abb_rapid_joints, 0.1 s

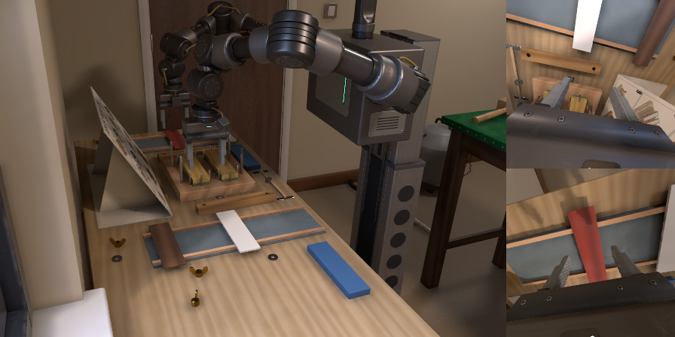R joints 110 45 -125 90 -69 14 40, 548 -413 67, 0 0 -100, -100 -5 0, 74. L joints 115 14 -117 91 -69 24 79, 560 139 150, 0 0 -100, 100 6 0, 74. Torso joints 718. Base. Camera 817 1257 661, -30 -86 -42, -95 32 2
T_ROB_R: MoveAbsJ [110.1,45.4,-125.4,90.3,-68.9,13.9,40.0], vmax, fine, tool0;
T_ROB_R: g_MoveTo 73.8;
T_ROB_L: MoveAbsJ [115.3,14.2,-116.7,90.9,-69.4,24.2,78.6], vmax, fine, tool0;
T_ROB_L: g_MoveTo 73.9;
Set_torso [718.0];
Set_base [0.0,0.0,0.0];

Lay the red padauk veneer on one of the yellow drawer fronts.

T_ROB_R: MoveAbsJ [109.7,45.4,-125.4,90.0,-68.7,13.8,39.9], vmax, fine, tool0;
